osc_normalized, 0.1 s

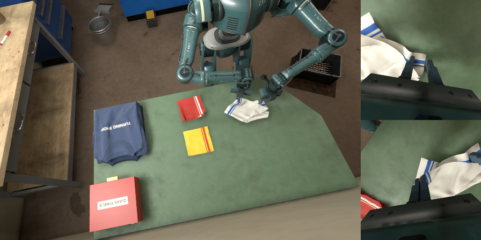R 387 -49 864, 0 1 -100, 44 90 1, 2. L 426 105 834, 0 1 -100, 1 100 1, 31. Base. Camera 875 -401 1843, -39 -1 -92, 17 98 -8

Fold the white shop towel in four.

[0.000, 0.000, 0.000, 0.000, 0.000, 0.000, 1.00, 0.002, -0.003, -0.029, 0.000, 0.000, 0.000, 0.44, 0.000, 0.000, 0.000]
